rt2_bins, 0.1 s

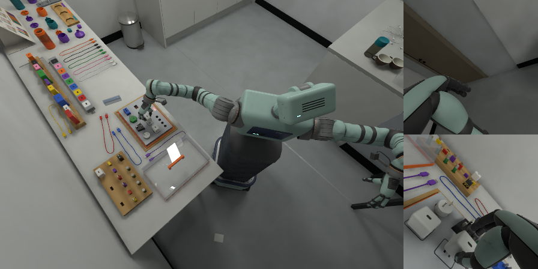R 88 -657 83, 0 0 -100, 79 -61 0, 22, tips 13 19 104, 20 55 105, 6 54 106. L 351 370 306, 0 0 -100, -100 0 0, 81, tips 13 10 103, 18 -89 104, 3 -90 105. Base. Camera 591 -296 1019, -44 -3 -90, -18 98 6

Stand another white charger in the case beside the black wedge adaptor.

0 128 128 125 125 130 130 232 128 128 128 128 128 128 128 128 128 128 128 128 128 128 128 0 128 128 128 128 128 128 128 128 128 128 128 128
